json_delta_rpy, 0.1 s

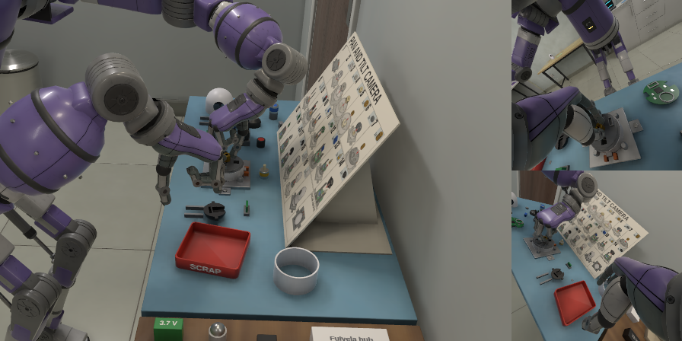R 537 -246 153, 0 0 -100, 82 57 -1, 46, tips 15 5 124, 15 88 125, 7 44 74, -10 40 66. L 533 31 57, 1 1 -100, 91 41 1, 7, tips 15 -36 124, 24 -58 125, 6 -58 125, -10 -43 55. Base. Camera 721 -887 633, -11 83 -55, 98 17 6

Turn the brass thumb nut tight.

{"left": {"position": {"x": -0.3, "y": 0.7, "z": 0.2}, "rotation": {"roll": 0.0, "pitch": -0.1, "yaw": 11.3}, "grip": 0.09}}
